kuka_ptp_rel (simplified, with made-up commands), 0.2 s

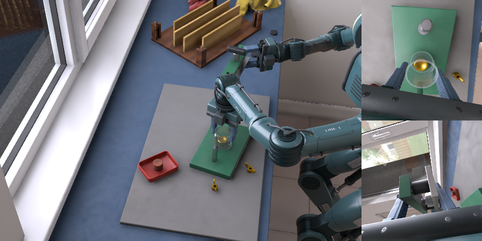R joints 17 47 -35 131 -12 -34 -32, 500 -137 215, 91 41 0, 0 0 -100, 52. L joints 85 28 -90 85 86 -87 -56, 514 118 94, 0 -1 -100, -92 38 0, 59. Torso joints 326. Base. Camera 429 1337 1305, 13 -71 -69, -98 -19 1

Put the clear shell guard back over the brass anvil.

R: GRIP(11.9)
L: PTP_REL {A1 -0.45, A2 -0.11, A3 -0.14, A4 -0.09, A5 -0.36, A6 0.39, A7 0.05}
L: GRIP(56.4)
